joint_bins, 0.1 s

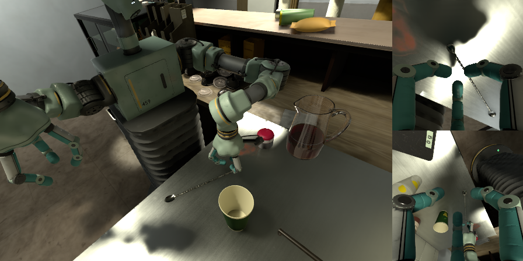R joints 142 57 -106 103 -112 143 42, 379 -332 1239, 0 1 -100, -65 76 0, 47, tips 0 -32 147, 27 16 146, -27 16 146. L joints 83 22 -80 107 -137 123 27, 451 57 959, -1 0 -100, 97 -24 -1, 21, tips 0 19 133, 16 -9 132, -16 -9 132. Torso joints 367. Camera 769 -218 1519, -65 35 -68, 59 79 -15

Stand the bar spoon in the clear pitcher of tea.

128 128 128 128 128 128 128 86 128 128 128 128 128 128 128 128 128 125 128 126 128 126 125 129 38 128 128 128 128 128 128 128 128 128 128
